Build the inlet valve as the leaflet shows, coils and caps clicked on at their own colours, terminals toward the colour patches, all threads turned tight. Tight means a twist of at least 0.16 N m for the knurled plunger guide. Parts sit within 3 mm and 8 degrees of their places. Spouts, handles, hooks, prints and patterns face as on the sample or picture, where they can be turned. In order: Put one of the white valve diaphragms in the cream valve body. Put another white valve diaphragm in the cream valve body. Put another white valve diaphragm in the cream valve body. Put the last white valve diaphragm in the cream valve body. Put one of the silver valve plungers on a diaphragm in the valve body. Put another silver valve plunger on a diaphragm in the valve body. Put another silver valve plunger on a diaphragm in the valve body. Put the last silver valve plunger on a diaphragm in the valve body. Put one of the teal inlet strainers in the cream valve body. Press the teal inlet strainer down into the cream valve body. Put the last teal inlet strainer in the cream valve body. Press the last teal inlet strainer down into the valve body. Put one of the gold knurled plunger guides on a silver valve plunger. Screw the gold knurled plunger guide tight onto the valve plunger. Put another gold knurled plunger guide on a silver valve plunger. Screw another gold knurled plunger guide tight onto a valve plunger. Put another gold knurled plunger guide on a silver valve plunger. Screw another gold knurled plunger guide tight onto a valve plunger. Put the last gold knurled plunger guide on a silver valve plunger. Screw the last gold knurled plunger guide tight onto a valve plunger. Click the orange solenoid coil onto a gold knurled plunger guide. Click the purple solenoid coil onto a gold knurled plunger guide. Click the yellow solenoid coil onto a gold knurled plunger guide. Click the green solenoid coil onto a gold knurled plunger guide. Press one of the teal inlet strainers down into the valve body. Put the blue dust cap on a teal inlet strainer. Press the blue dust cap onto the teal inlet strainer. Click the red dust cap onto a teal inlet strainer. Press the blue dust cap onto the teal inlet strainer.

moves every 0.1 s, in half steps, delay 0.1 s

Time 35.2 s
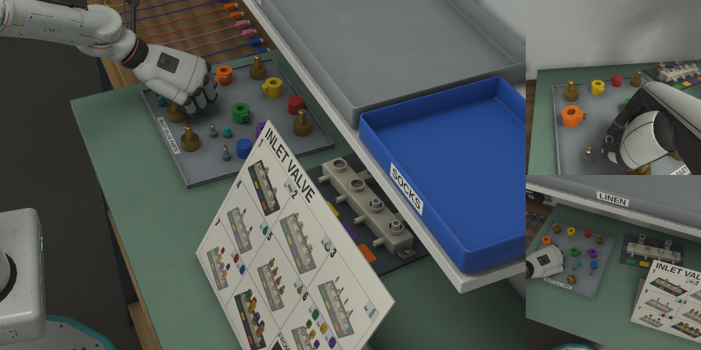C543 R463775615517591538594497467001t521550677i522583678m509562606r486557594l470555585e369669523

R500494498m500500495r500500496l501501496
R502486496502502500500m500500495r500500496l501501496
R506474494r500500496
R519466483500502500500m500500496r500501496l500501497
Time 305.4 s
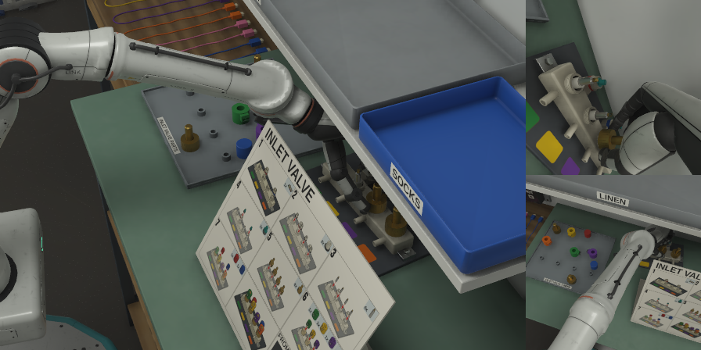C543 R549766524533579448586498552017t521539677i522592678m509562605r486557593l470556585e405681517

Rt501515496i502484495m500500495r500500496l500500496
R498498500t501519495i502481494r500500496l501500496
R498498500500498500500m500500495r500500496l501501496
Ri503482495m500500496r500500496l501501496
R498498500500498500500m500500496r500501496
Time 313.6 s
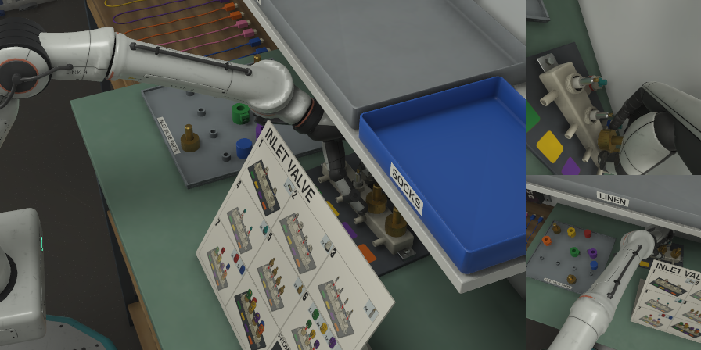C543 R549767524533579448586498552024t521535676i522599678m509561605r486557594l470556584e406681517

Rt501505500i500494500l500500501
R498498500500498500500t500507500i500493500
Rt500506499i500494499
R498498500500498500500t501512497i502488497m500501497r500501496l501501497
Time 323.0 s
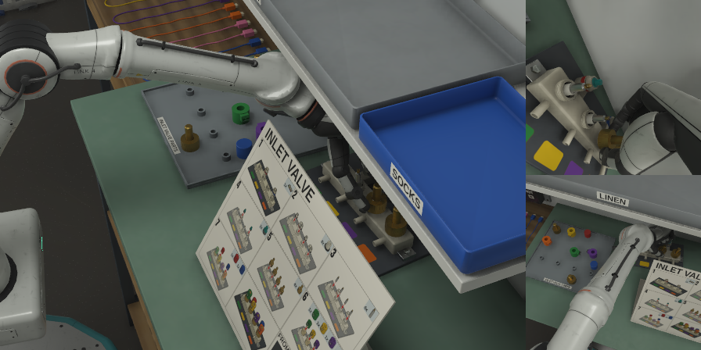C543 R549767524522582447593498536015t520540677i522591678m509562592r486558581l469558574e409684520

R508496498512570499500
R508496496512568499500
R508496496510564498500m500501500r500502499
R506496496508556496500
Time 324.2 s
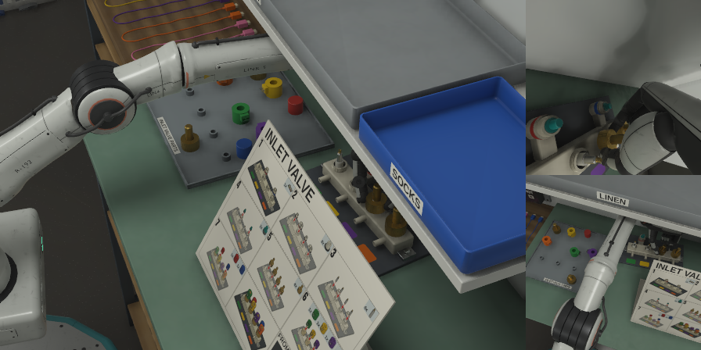C543 R550766524481590461587497451016t520540677i521591678m509564589r486561579l469559572e432710530

R498498500498490500500t500499500i500501500
R496498502494468502500t500498500i500501500
R494498502490450502500t500498500i500502500
R492500502490440502500t500497500i500503500
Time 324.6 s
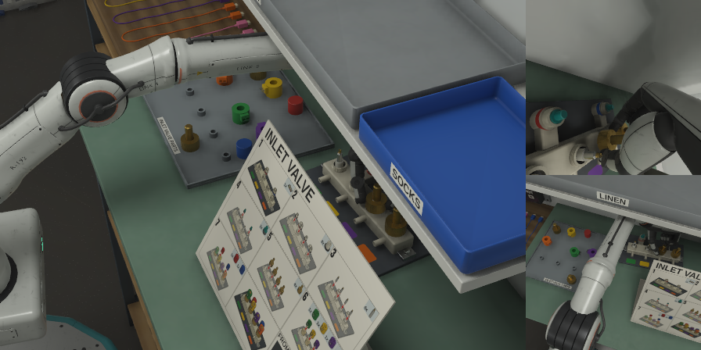C543 R550766524486588455594498465020t520537677i522593678m509564589r486561579l469559572e429706530

R490500502490436502500t501496500i500505500m500501504r500499502l500500503
R488498503488432499500m500497510r500497509l501497507
R488500501488426497500t501499500m500497511r500498506l500498504
R486500499490430496500m500498506r500496506l501498506
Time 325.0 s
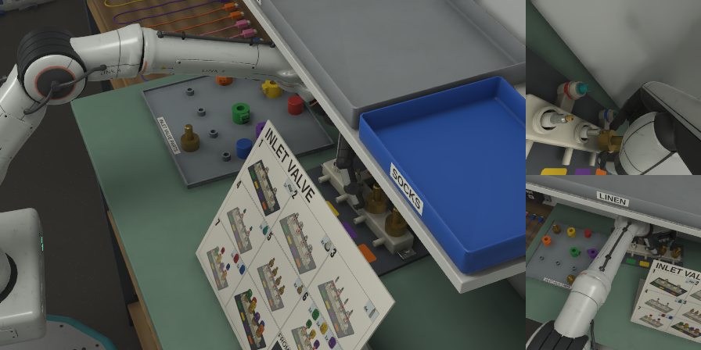C543 R550767524510583445599498515025t521533677i522598678m509562597r486559585l469557577e416690524

R488500497492442496500m500499504r500497505l501499506
R492498496496458496500m500500503l501499505
Rm500500503r500500503
R500496496502496498500m500501503r500501502l501500501
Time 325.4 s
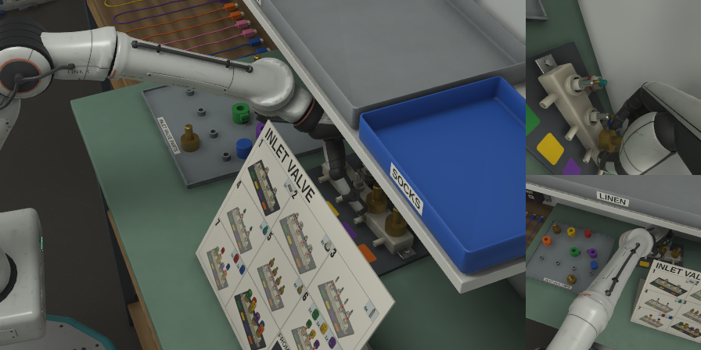C543 R549767524532579447586499551025t521534677i522599678m509560602r486555591l469556583e406681518

R500498498
Rm500501502r500501502
hold
Rt500506500i499495500
hold
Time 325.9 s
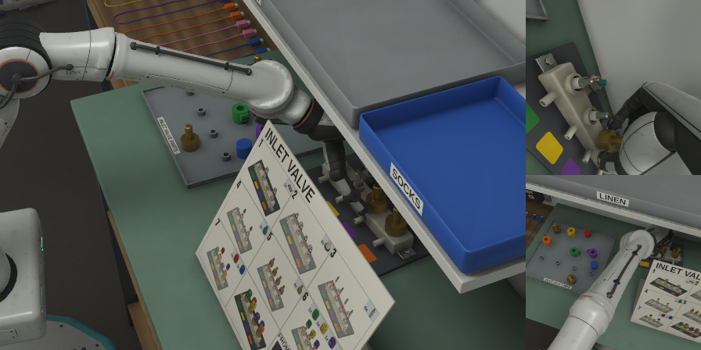C543 R549767524533579448586498551025t521534677i522599678m509561605r486557594l470556584e406681517

R498498500500498502500t500506500i500495500
Rt500500499i500494500
R498498498500498500500i500494500
R498498498500496498500t500505499i500497499
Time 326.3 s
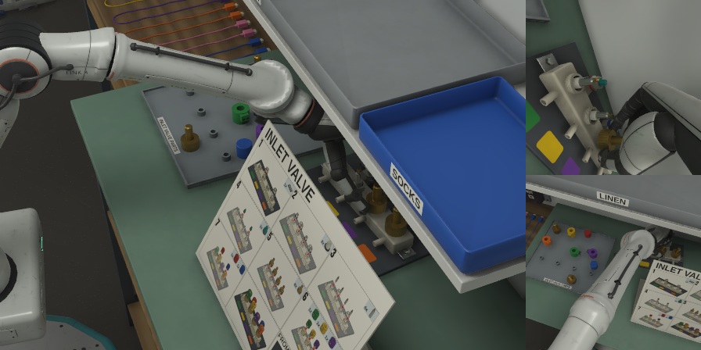C543 R549767524533579448585499552019t521537677i521593679m509561605r486557594l470556584e406681517

R498498498502504500500t501513498i501492497m500500497r500501497l500500498
R500498500504520502500t501517497i502487496m500499495r500500496l500500496
R504498502506538504500t501512497i502490497m500499495r500500496l501500496
R508496500510556504500t502513497i502488497m500500495r500500496l501501496
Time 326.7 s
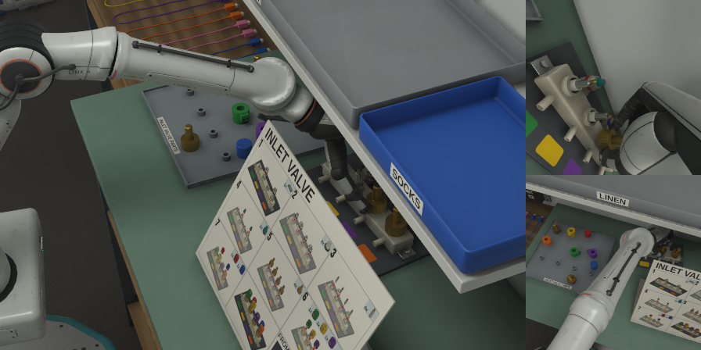C543 R549767524524581447592498540015t520540677i522592678m509561601r486557590l470556581e408683519

R510496500512566501500t503515497i502486497m500500495r500500496l501501497
R508496498512568501500t503517496i502485496m500500496r500501496l501501497
R508496498512570499500t503519495i502484495m500500496r499501496l500501497
R506496496510566498500t504520495i502483495m500500496r499501496l500501497
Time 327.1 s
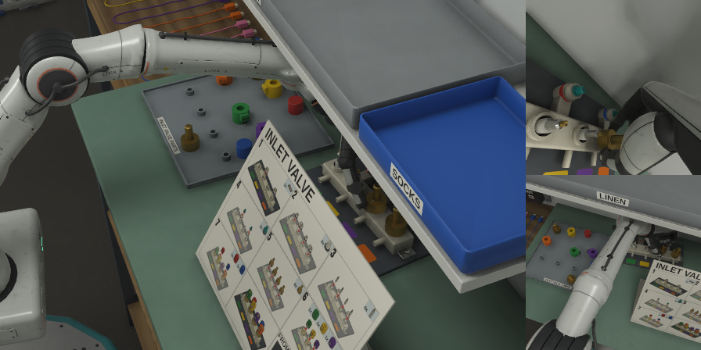C543 R550767524500586450600498496015t520539677i522591678m510561596r487557585l470557577e417690524

R506496496508560498500m500500496r499501496l500501497
R504496496508550498500m500501497l500501497
R500498496506536498500
R498498498500518498500m500502498r500502498l500501499
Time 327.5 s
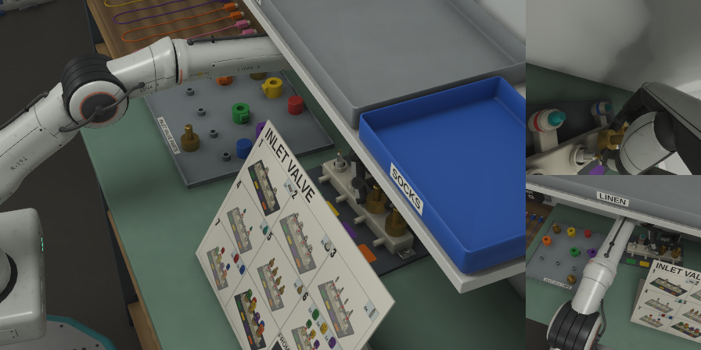C543 R550767524483590461590498456016t519539677i522591678m510562591r486558581l469559573e429706529

hold
R498498500
R498498500500500500500r500502499
Rt503513497i501489497r500501500
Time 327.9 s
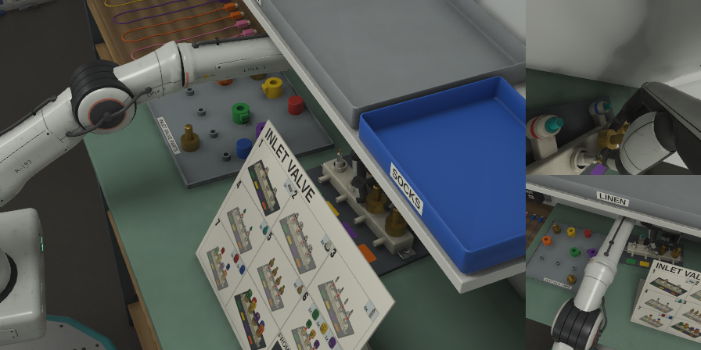C543 R550767524481590461588497452016t520540677i522591678m510564589r486560580l469560572e432710530

R498498498500502500500t501503499i500497499r500499500
R498498500500496500500t500499500i500501500r500499500
R498498500496478502500t500499500i500501500
R494498502492458502500t500498500i500502500
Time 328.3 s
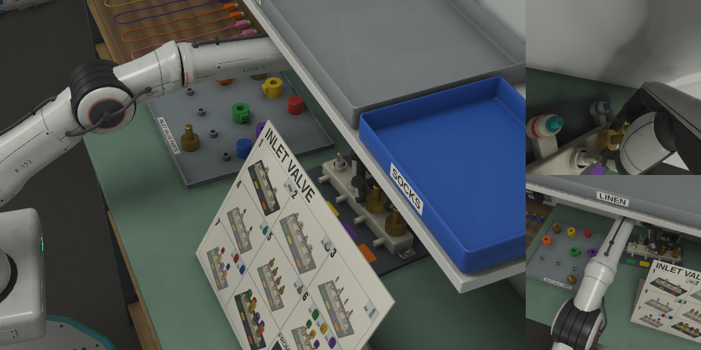C543 R550767524483589458591498458019t520537677i522593678m510564589r486560580l469560572e430707530

R492498502490444502500t500498500
R490498502490436500500t500496500i500505500m500499504r500499502l500499502
R490500502488432501500t501497500m499499508r500496505l501497507
R488500501488428499500t501499500i500503500m499499508r500498508l500498504
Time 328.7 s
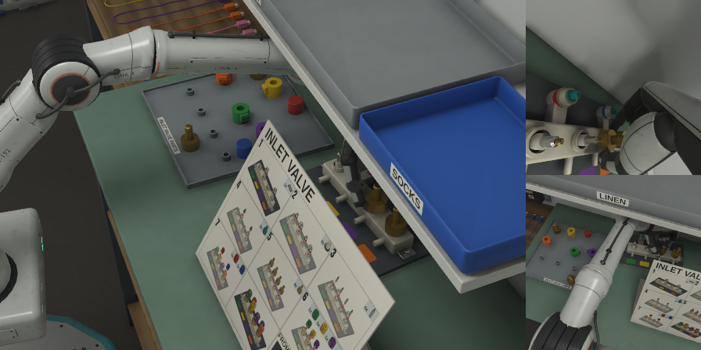C543 R550767524500585448600498496024t520534677i521597678m510563592r486559581l469559574e420695526

R486500499488426497500l501497505
R488498499492438494500m500500503r500500504l501498504
R490500496494450496500t501500500m500500503r500500503l501498504
R494500496498472498500m500500503r500500503l501500503
